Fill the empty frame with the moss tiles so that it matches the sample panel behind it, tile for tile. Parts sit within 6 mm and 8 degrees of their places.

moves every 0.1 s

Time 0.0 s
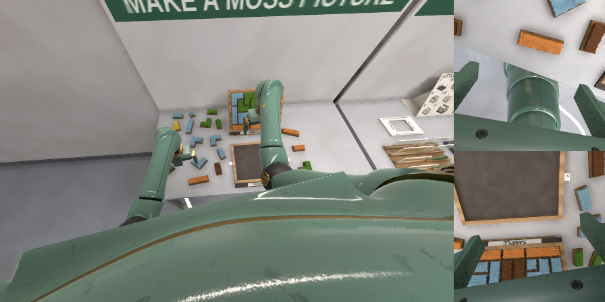C561 R536644353500600500402500478110e536604283 L452664321501600501598499522110e443610248 E486561

hold
R501500500
R505500500500499498500
R512499501501498494500
R520499501501496489500
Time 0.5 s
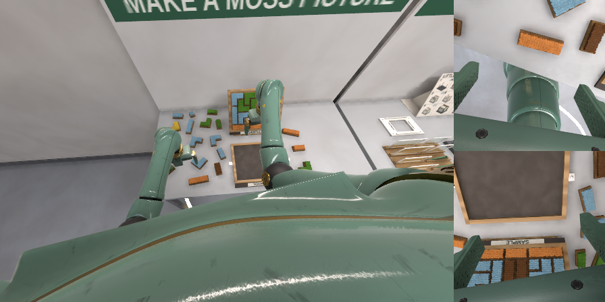C561 R538644354504600500403504477110e537604283 L452664321501600501598499522110e443610249 E486561

R528498502501494485500 L500499499
R536496503502492480500
R542491505502491476500
R548486505501489472500e520505500
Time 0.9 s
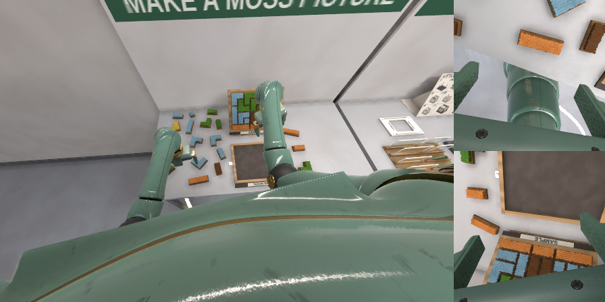C561 R550643355526596504409526468110e542606282 L452664321501600501598499522110e443610248 E486561

R552480506500488468500e525505499
R554472506499487463500e526505498
R552462506498486459500e527504498
R548452506496485455500e529504496
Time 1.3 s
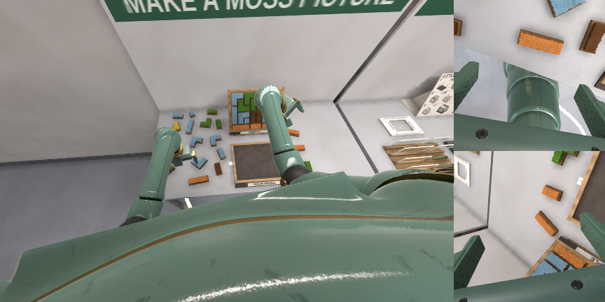C561 R572633357567573512439564453110e553608281 L452664321501600501598499522110e443610248 E486561

R540443506495485452500e532503496
R528436505494486448500e534501495
R513432503494487445500e536500494
R496430499493488441500e539498492
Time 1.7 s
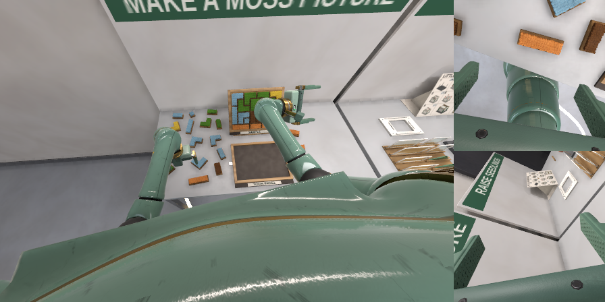C561 R587605360596504529515578440110e567608279 L452664321501600501598499522110e443610248 E486561

R476434493494489437500e541496491
R457443485496491436500e541493491
R441454476500492434500e543489492
R429466466506493434500e543485494
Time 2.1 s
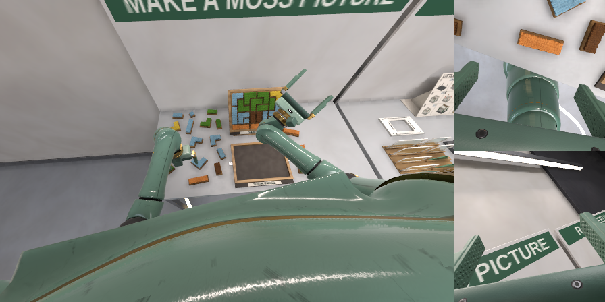C561 R571581354558430543577528442110e584606275 L452664321501600501598499522110e443610248 E486561

R425479455513492436500e542481498
R425488445522491438500e542476503
R433494439530489442500e540470510
R443498438538487446500e538463517
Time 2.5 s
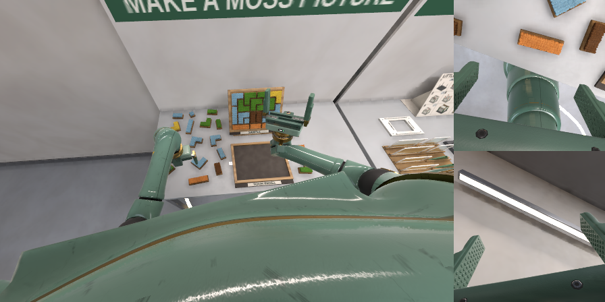C561 R540574332475405520581468451110e602596276 L452664321501600501598499522110e443610249 E486561

R456503443544485448500
R471510454549486448500
R488517470551489450500
R504522488551492451500
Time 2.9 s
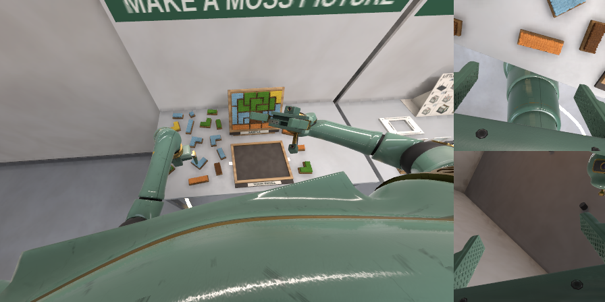C561 R527578312420456460559452435110e616576284 L452664321501600501598499522110e443610248 E486561

R519523504549495452500
R533521516544497454500
R543517519536499458500
R549513516526501462500e517455488
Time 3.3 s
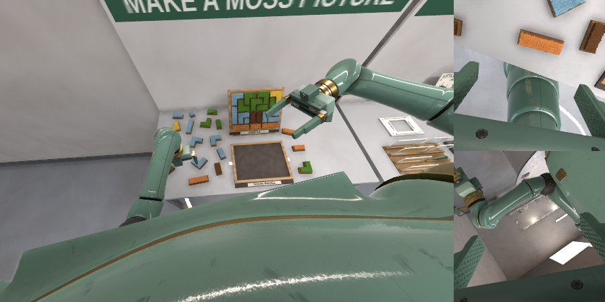C561 R537587316419533452538467414110e626553285 L452664321501600501598499522110e443610248 E486561

R553509511517503464500e514461486
R554506506511505466500e512471482
R553505502507508469500
R551503501505510472500
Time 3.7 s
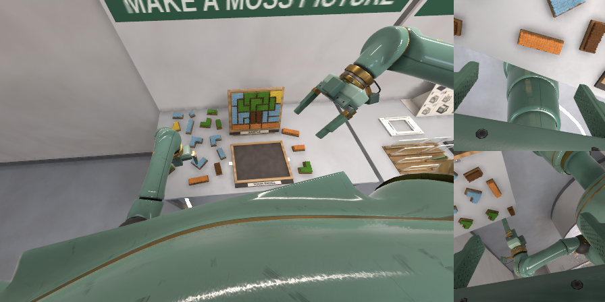C561 R562592320450581470515474404110e631540277 L452664321501600501598499522110e443610248 E486561

R549500500505512475500
R545498499505513478500e507492478 Le500501500
R542498498505513480500e507497478
R538498498505514482500e506501480
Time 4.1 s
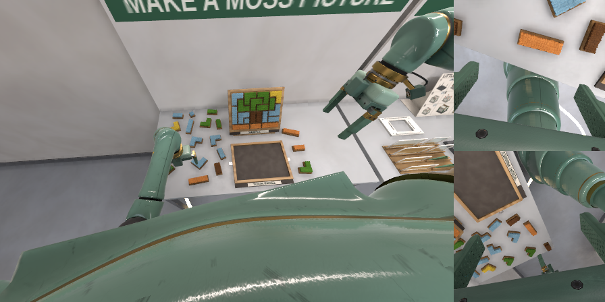C561 R581591321475595484489481402110e634535268 L451664321501600501598499522110e443610248 E486561

R534498497504514485500e504502481 Le501501500
R528498497504513488500e504503484
R523498498504512490500e503504485 Le500499500
R519499497503510492500e503504488
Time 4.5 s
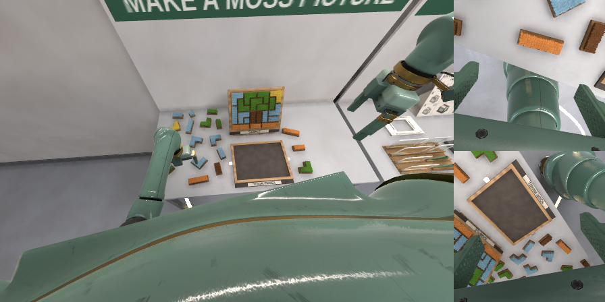C561 R594590320491599495467492406110e636536260 L452663321501600501598499522110e443610248 E486561

R516498498503508493500e501505490 Le500499500
R512499498503507495500e500504492
R508499498502506496500e500504494
R506500498501504497500
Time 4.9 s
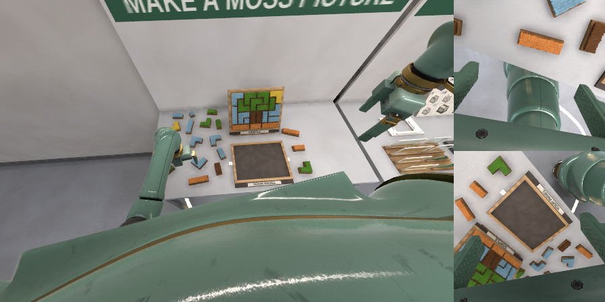C561 R599590319498600499457498410110e636538256 L452664321501600501598499522110e443610248 E486561

hold
hold
hold
L500499502501501500500
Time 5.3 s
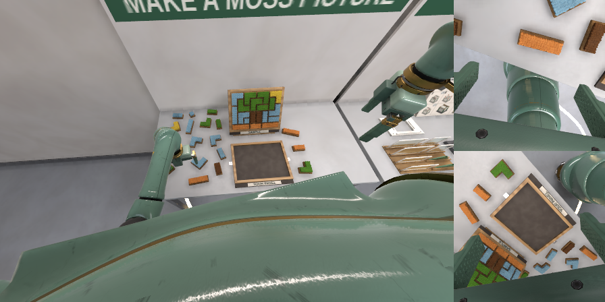C561 R601590319500600500455500411110e636538255 L452664321501600501598499522110e443610248 E486561

L499494507502504500500
L497487516505508501500e488496509
L495478526508514502500e479493515
L493470534510520503500e471490521
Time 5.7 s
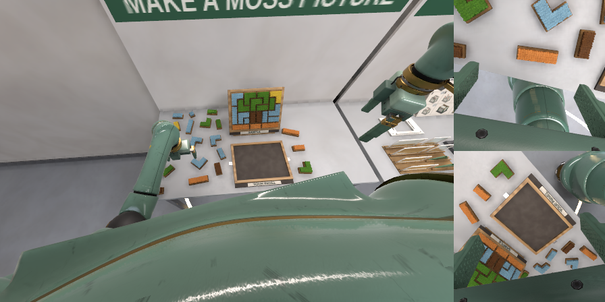C561 R601590319500600500455500411110e636538255 L450657329499600509600500506110e438609252 E486561

L492463538511526504500e465486525
R500499500 L491457539511530505500e459479528
L488454535510534508500e454472529
L483454529508537510500e449464528
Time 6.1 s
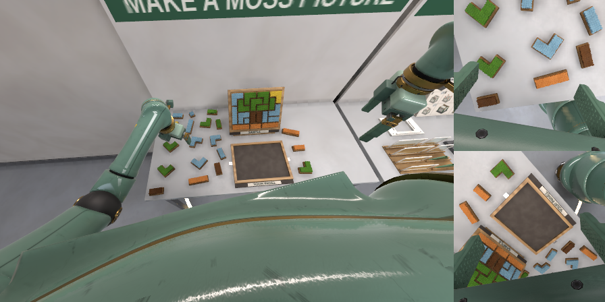C561 R601590319500600500455500411110e636538255 L447641343497597524594510468110e422600263 E486561

L477456521505538512500e446457525
L469460512501536514500e445450520
L460464502497535515500e445444514
L452468492493531513500e447440505
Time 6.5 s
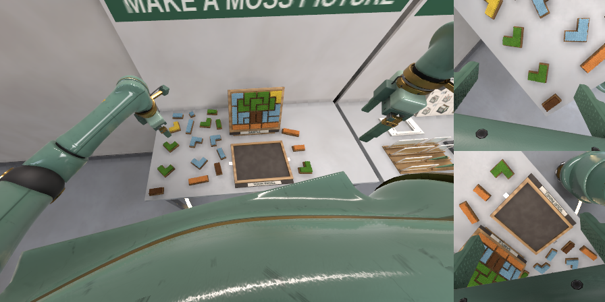C561 R601590319500600500455500411110e636538255 L432623348491595529555529422110e399580272 E486561

L444472483490527511500e450439496
L439474475488522509500e454440486
L439477467487517506500e461444480
L443479462487513502500e466449473
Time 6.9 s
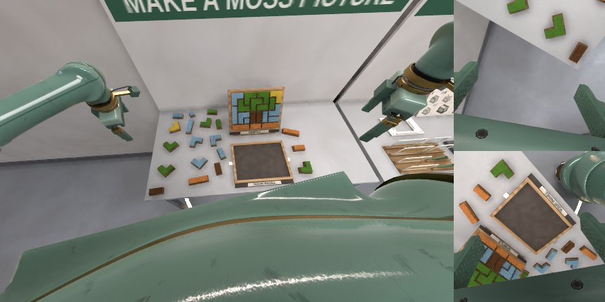C561 R601590319500600500455500411110e636538255 L407613338486598516526520405110e380555268 E486561

L449481459488509499500e471455468
L456484459490506496500e477465467
L466487462491504494500e482472468
L474490466493502493500e486478471
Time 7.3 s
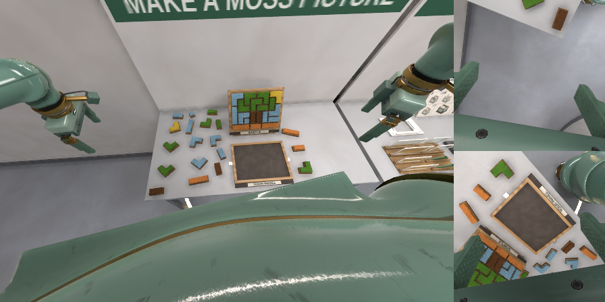C561 R601590319500600500455500411110e636538256 L389607322493600504518506402110e369540254 E486561

L483492472495501494500e490485477
Re501498500 L489494479497501495500e494490482
L494497487498501496500e497494490
L497499494
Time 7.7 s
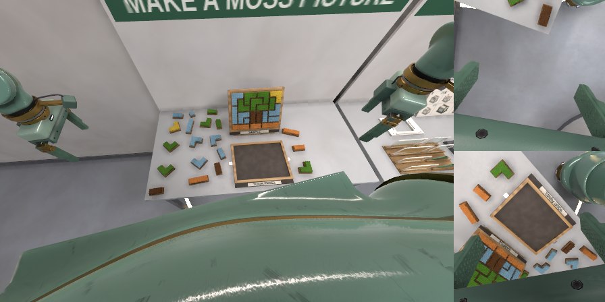C561 R601590319500600500455500411110e636538256 L385605314500600501517501401110e366535246 E486561

L499499498
hold
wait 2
R500501499 L500501500
R500503499 L500503500
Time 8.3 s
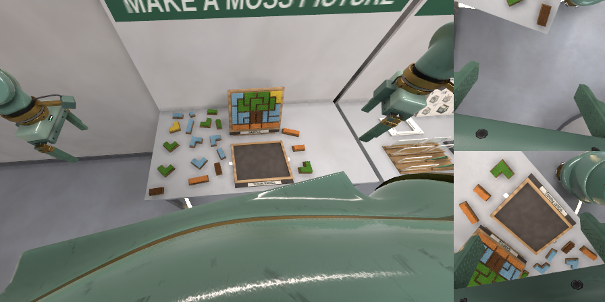C561 R601590319500600500455500411110e636538255 L385605314500600500517500401110e366535245 E486561

R500506500e500504499 L500506500e500511500
R500510500e500507499 L500510500e499517500
R500513500e500509499 L500514499e499520500
R500516500e500510499 L500515500e499520500
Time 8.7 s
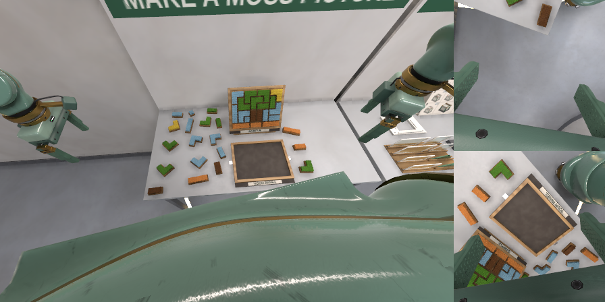C561 R601591319500600500455500411110e636537255 L385606314500600500517500401110e366537245 E486561

R501519500e500514499 L500519499e500523500
R500522500e500516499 L500522500e500524500
R500523500e500515499 L500523500e500524500
R500522500e500515499 L500522500e500524500
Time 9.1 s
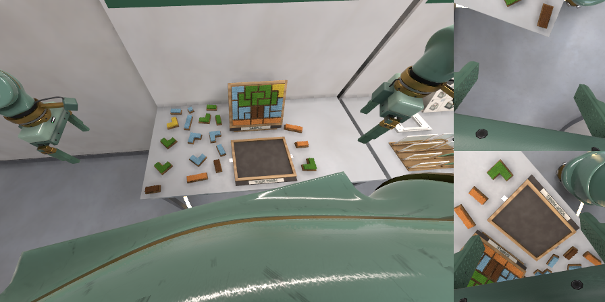C561 R601592318500600500455500411110e636533255 L385607314500600500517500401110e365537245 E486561

R500521500e500516499 L500521499e500524500
R500519499e500517499 L500520499e500522500
R500517499e500515499 L500518500e500520500
R500515500e500513500 L500515500e499517500
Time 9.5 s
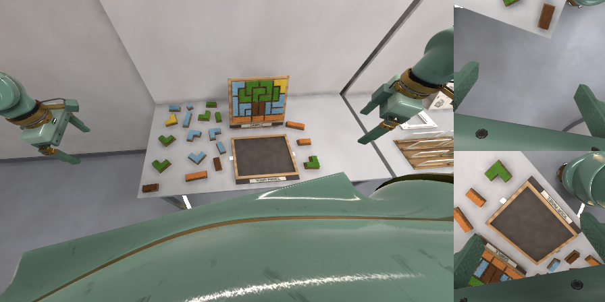C561 R601592318500600500455500411110e636532255 L385607313500600500517500401110e365539244 E486561

R500519500e500516500 L500519500e499520500
R500522500e500520500 L500522499e499525500
R500521500e500520500 L499522499e499526500
R500522500e500519500 L500522500e499524500
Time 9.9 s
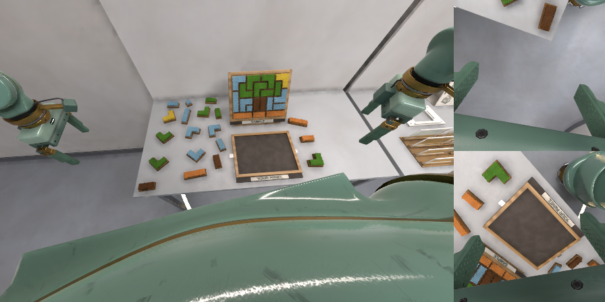C561 R601591317500600500455499411110e636530254 L385607313500600500517500401110e365539243 E486561

R500522500e500519500 L500523500e499524501
R500523499e500520500 L500523500e499526501
R500522500e500519499 L500521500e499525500
R500522500e499519500 L500522499e499524501
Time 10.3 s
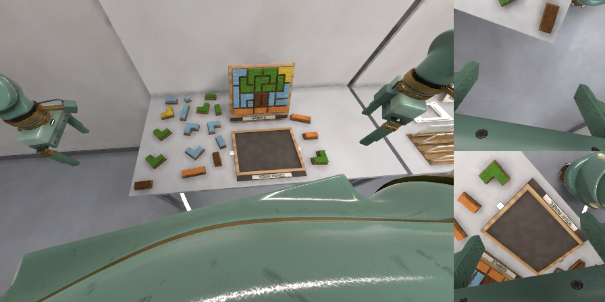C561 R601591317500600500455500411110e636529253 L385607312500600500517500401110e365540242 E486561

R500523499e499519500 L500523500e499525501
R500524500e499520500 L500524500499500500500e499526501
R500522500e499520500 L500522500e499525501
R500522500e499520500 L500523500e499525500
